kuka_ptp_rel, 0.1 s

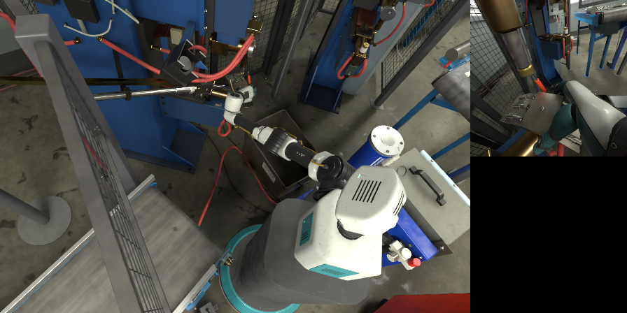R joints 34 34 31 -31 -65 156, 417 -745 868, 40 -60 -70, -83 -56 0, 96, tips 10 -17 121, 22 114 121, 4 115 124, -13 114 119, -29 107 101. Torso joints 386. Camera 317 256 2114, 2 -44 -90, -97 -24 9

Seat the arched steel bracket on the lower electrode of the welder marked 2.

PTP_REL {A1 -0.39, A2 0.10, A3 0.89, A4 0.36, A5 -0.50, A6 -0.29}
SET_index({index_x 0.0, index_y 2.0, index_z -0.6})
